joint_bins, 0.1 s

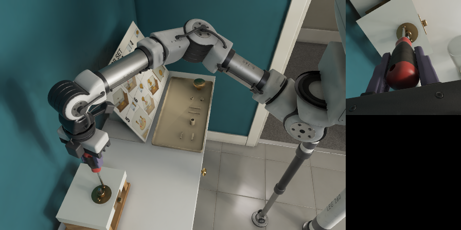R joints 22 113 -91 80 -68 92 162, 781 203 285, 2 2 -100, -97 24 -2, 33. Torso joints 655. Base. Camera 492 546 926, 13 -63 -76, -98 -19 -1

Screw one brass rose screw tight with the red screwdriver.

128 126 130 127 127 130 106 55 128 128 128 128
